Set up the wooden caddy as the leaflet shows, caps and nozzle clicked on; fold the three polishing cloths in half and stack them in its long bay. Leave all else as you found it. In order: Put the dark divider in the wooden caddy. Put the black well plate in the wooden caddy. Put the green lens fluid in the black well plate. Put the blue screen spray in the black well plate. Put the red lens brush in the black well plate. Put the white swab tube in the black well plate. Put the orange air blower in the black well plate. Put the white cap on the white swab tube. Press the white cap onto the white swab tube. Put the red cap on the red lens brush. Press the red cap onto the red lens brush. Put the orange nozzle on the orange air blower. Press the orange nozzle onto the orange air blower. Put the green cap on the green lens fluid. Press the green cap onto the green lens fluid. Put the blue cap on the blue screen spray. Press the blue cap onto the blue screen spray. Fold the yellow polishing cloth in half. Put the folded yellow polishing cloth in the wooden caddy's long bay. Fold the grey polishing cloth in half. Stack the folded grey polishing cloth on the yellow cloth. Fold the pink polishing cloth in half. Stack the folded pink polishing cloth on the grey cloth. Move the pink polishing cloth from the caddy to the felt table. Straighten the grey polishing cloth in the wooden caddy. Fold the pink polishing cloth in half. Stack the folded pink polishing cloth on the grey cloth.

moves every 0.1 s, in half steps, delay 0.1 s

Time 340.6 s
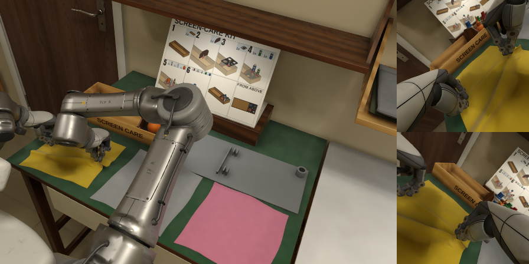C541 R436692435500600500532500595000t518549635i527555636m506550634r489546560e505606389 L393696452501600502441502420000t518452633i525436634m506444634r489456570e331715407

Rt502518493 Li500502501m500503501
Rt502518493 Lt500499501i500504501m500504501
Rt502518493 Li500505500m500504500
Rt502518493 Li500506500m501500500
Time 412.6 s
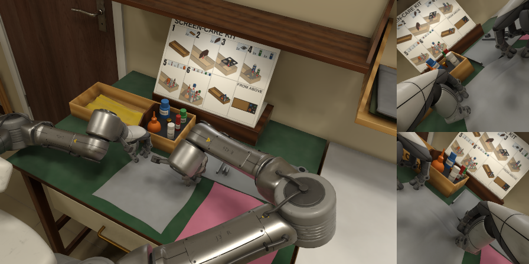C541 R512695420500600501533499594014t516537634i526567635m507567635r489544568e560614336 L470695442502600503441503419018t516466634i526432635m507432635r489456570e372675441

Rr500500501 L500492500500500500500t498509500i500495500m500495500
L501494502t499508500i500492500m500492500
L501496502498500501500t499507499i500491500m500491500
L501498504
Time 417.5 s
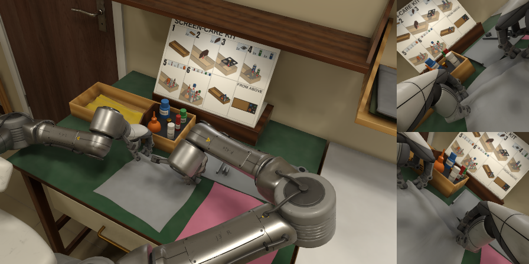C541 R512695420500600501533499594007t517542633i525567635m507564634r489543567e560614336 L471695444501600501441501419017t516464634i526431635m506431635r489457570e373675441

Lt500495499m500503499r500500497
Rt499498501m500501501r500501501 Lt500496499r500500497
Rt499496501i500499500m500500501r500499506 Lt500497499i500503499m500502499r500500497
Ri500497500 Lm500501500
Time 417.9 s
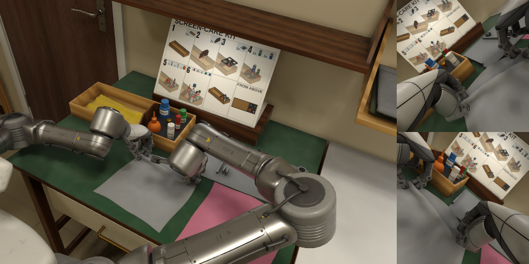C541 R512695420500600501533499594009t517540634i525567635m507564635r489544567e560614335 L471695444500600501441501419009t517459633i525433635m506435634r489457567e373675441

Rt500497500i500498500m500499500 Lt499499500r500499497
Rt499500500i500499500 Lr500499497
Rt500505499i500497499m500498499r500501499 Lt499500500i500502500
Rt501508499m500497499r500500497 Lt499499500m500501500r500499498
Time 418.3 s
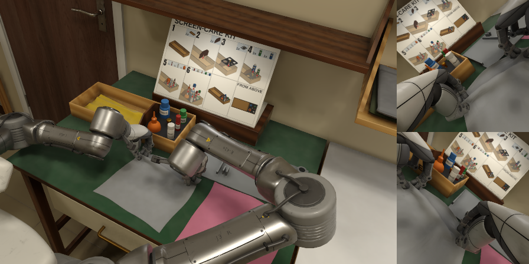C541 R512695420500600501533499594009t517539634i526566636m507563635r489543571e560614335 L471696444500600501441501419007t517459633i525434634m506435634r489455563e373675441

Rt500506498 Lt499499500r500499499
Rt500504499i499497499r500500497 Li500502500
R497502497t500502499i499496499m500499500r500500497 Lt499499500m500501500
Rt499501500r500500497 Lt500499500i500503500
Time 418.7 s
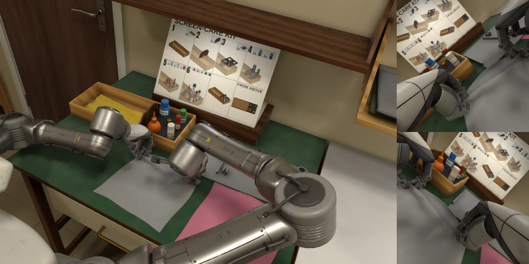C541 R512695420500600501533499594001t518546633i525565635m507561634r489543567e560614335 L471695444500600501441501419006t517458633i526435635m506436634r489454562e373675441

Rt499501500r500501497 Lt500498500m500501500
Rt499501500r500501497 Lm500501500
Rm500499500 Lt500498499i499503499m500502500
Rr500501498 Lt500499499
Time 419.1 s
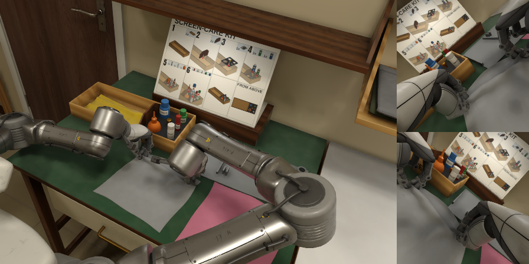C541 R512695420500600501533499594000t518546633i525563635m507561635r489544563e560614336 L471695444500600501441501419002t518455632i525437635m506438634r489454562e373675441

Rt500502499m500498499 Lt499499500
Rt500502499r500501499 Lt499499500
Rt500502499 Lt499499500i500502500
Rt499501500 Lt499499500
Rt499501500 Lt499499500m500501500
Rt499501500 Lt499499500i500503500
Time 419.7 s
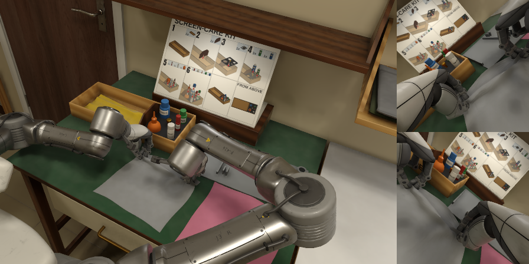C541 R512695420500600501533499594000t518546633i525563635m507560634r489546562e560614336 L471695444500600501441501419000t518455633i525438635m506439634r489454562e373675441

hold
Rt500503499i500497500 Lt500497499i500504499m500502499
R497498499t500508497i499494498m500496498 L497498499t500491497i499506498m500505498
R497494499t500508497r500501499 L497494499t500491497i499506498r500499499
R497490499t500508497i499495498 L497490499t500491497
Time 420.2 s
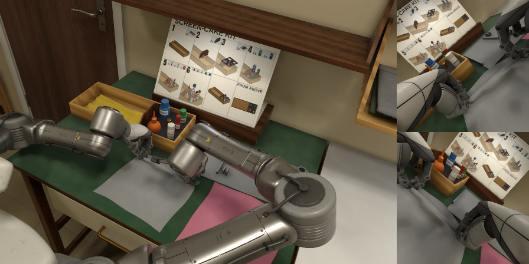C541 R512695420500600501533499594000t518547632i525562634m507560634r489546562e560614336 L471695444500600501441501419000t518454633i525439635m507441634r489454562e373674441

R499484498t500508497r500501499 L499484496t500491497i499506498
R499480496t500508497r500500499 L499480496t500491497m500504499r500500499
R497476497t500508497 L497478497t500491497
R497474497502500499500t500508497 L497474497t500491497e500480506
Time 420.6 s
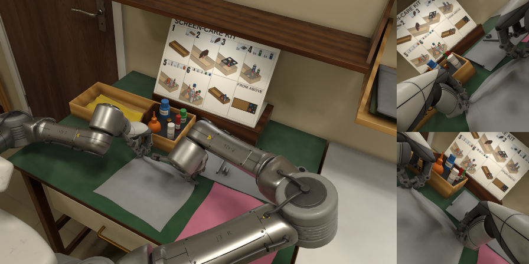C541 R512692419500600501533499594000t518547632i525562634m507560634r489546560e560612334 L471692443500600501441501419000t518454633i526440635m507441634r489454560e374673441

R497468497t500508497 L496468495501500497500t500491496
R494462496502500499500t500508497 L495462491t500491496i498507498m499504498
R494458494503500497500t500508497 L492460490504500499500t500491496
R493456492t500508497 L492456490t500490497
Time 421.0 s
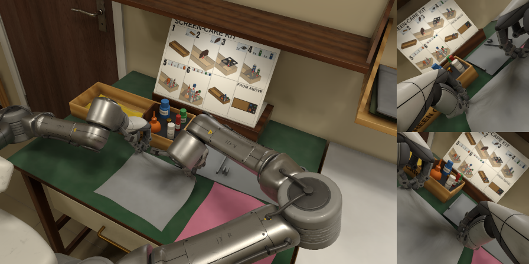C541 R512684419501600502533497594000t518547632i525562634m507560634r489546560e559609332 L470685442501600502441503419000t518454633i525440635m506442634r489454560e374668443

R493454492504500499500t500508497 L493454487504500499500t501490497i499506498e500456511
R493454492504500499500t500508497 L493452487t501490497e492440513
R493454492t500508497 L492454488504500499500t501490496m500504498e489434512
R494458494501500497500t500508497 L492458490t501490496e491438510
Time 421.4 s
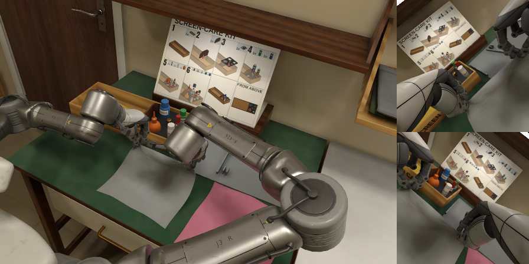C541 R511675417502600505533495594000t518547632i525562634m507560634r489546560e559605328 L469675440502600505441505419000t518454633i526440635m506442634r489454560e374657445

R494464494504500499500t500508497e497484491 L493464492502500499500t501490496e492454507
R496472495t500508497 L495470493t501490496
R496480495t500508497 L496478495501500497500t501490496
R497490497t500508497 L497490497t501490496
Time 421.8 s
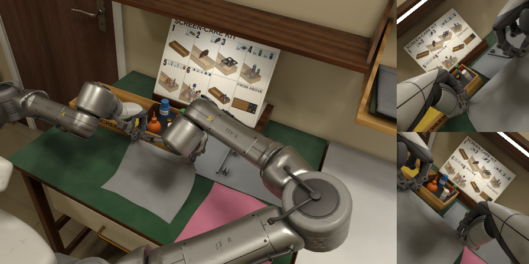C541 R510669417503600506533493594000t518547632i525562634m507560634r489546560e558603326 L468669438503600506441507419000t518454633i526440635m506442634r489454560e373650446

Rt500508497 Lt501490496
Rt500508497 Lt501490496
Rt500508497 Lt501490496
Rt500508497 Lt501490496
Rt500508497 Lt501490496
R496498499t500508497 Lt501490496
Rt500508497 L496500499t501490496
R496498499t500508497 Lt501490496
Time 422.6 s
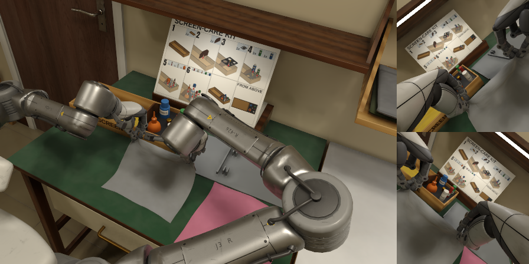C541 R510669417503600506533493594000t518547632i525562634m507560634r489546560e558602326 L468669438503600506441507419000t518454633i526440635m506442634r489454560e373650446

Rt500508497 L496498499t501490496
Rt500508497 Lt501490496
Rt500508497 Lt501490496
Rt500508497 Lt501490496
R497492499t500508497 L497492499t501490496
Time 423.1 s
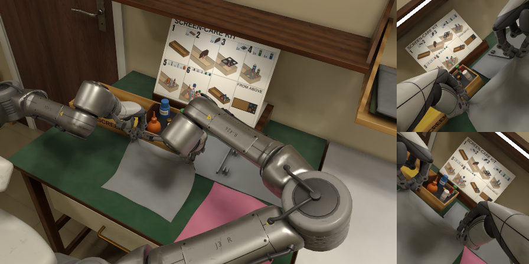C541 R510669417503600506533493594000t518547632i525562634m507560634r489546560e558602326 L468669439503600506441507419000t518454633i526440635m506442634r489454560e372650446

R496480501501498497500t500508497 L496480499t501490496e496482501
R494466502t500508497 L494466500502500499500t501490496e491452503
R492456501504500499500t500508497 L494456500504500499500t501490496e488444502
R492448501504500499500t500508497 L492446501t501490496e492454501
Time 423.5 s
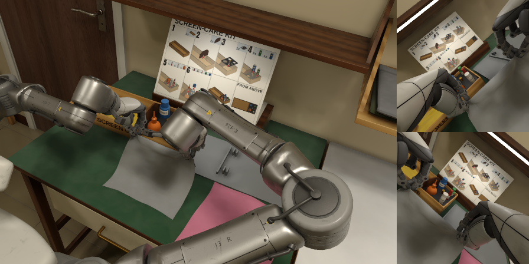C541 R509663417504600507532492594000t518547632i525562634m507560634r489546560e557600326 L467663439503600508441508419000t518454633i526440635m506442634r489454560e371642446

R494442500t500508497 L492440501503500497500t501490496e494464500
R492438503503498497500t500508497 L492438501t501490496e495460498
R491438503t500508497 L492440501504500499500t501490496e488442496
R488440502504500499500t500508497 L488440502504500499500t501490496e483438493
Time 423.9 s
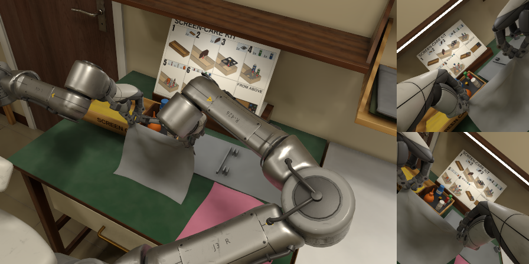C541 R508651418505599509531489594000t518547632i525562634m507560634r489546560e556597324 L466651440505599509441510420000t518454633i526440635m506442634r489454560e369632446

R484440503504500499500t500508497 L484438503504500499500t501490496e481448494
R480446509t500508497 L479446505504500499500t501490496
R473452514504498499500t500508497 L472452512t501490496
R466462518t500508497 L466462516503500497500t501490496
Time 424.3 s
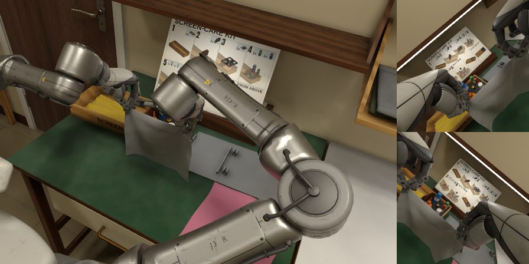C541 R504640420506599512531487594000t518547632i525562634m507560634r489546560e553592326 L462640441505599512442513420000t518454633i526440635m506442634r489454560e365623444

R459470521503498497500t500508497 L459468521t501490496
R452476526503498497500t500508497 L451476524504498499500t501490496
R445482530504498499500t500508497 L442482527t501490496
R439486532504498499500t500508497e462478556 L437488531502498499500t501490496
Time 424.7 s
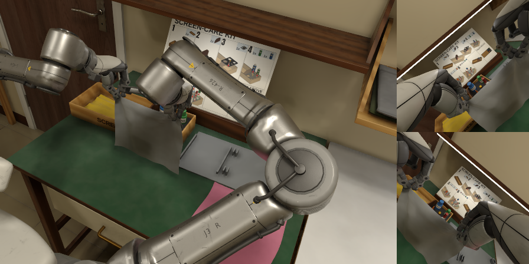C541 R495635426507599514529485594000t518547632i525562634m507560634r489546560e548589335 L453634447507599514442516420000t518454633i526440635m506442634r489454560e355622443

R435488534t500508497e457476558 L435490534502498499500t501490496
R434490534504498499500t500508497e455480558 L435488532504498499500t501490496
R436488535504498499500t500508497 L435488532t501490496
R436488535504498499500t500508497 L435488532504498499500t501490496
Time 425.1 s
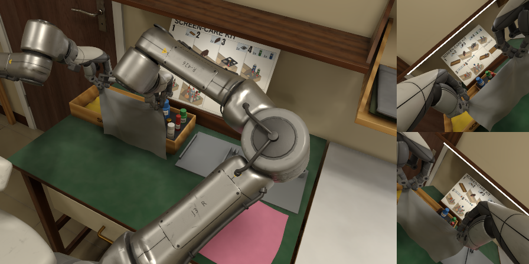C541 R482632433508598516528483594000t518547632i525562634m507560634r489546560e539584346 L439632454508598516443518419000t518454633i526440635m506442634r489454560e340623441

R436488535504498499500t500508497 L435488534t501490496
R438488535t500508497 L435488534504498499500t501490496
R437488533506500498500t500508497 L435488532t501490496
R437490533506498498500t500508497 L437488531502498499500t501490496
